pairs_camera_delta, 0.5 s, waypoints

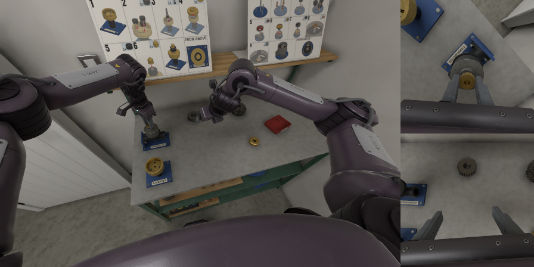R 36 -71 602, -20 15 97, 93 -29 24, 92. L -253 -47 660, 0 62 78, -81 -46 37, 28. Base. Head -12 51. Camera 1495, 0 -63 -78

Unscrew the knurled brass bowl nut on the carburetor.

R: position x=+0 y=+0 z=+0 | L: position x=+0 y=+0 z=+0 rotation rx=+0.0 ry=-38.9 rz=-48.4 grip=+10 | base forward=+0 left=+0 turn_left=+0.0
